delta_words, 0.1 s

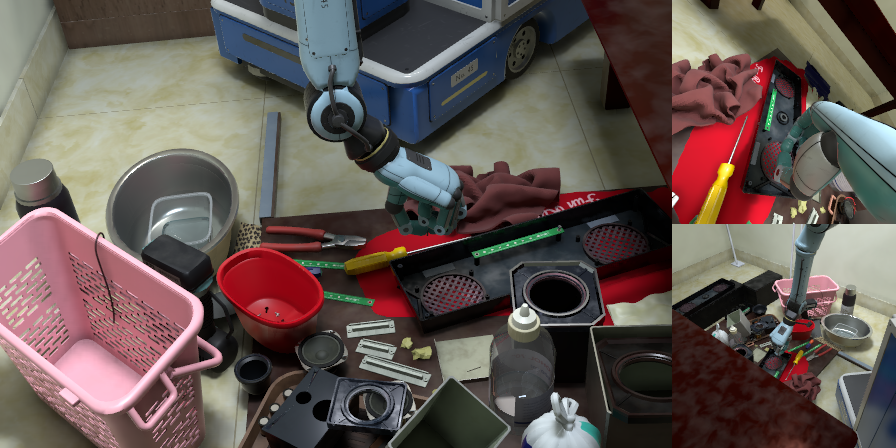R 46 889 998, -4 99 -11, 100 4 2, 0, tips 21 47 127, 22 65 129, 8 53 77, -12 50 69, -26 49 62. Camera 1002, -6 65 76, 100 10 0

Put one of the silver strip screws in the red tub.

R left 51 up 19 near 16 tipnear 4 cw 10 tipleft 2t501503499i500498499m500500500r500500500l500500500
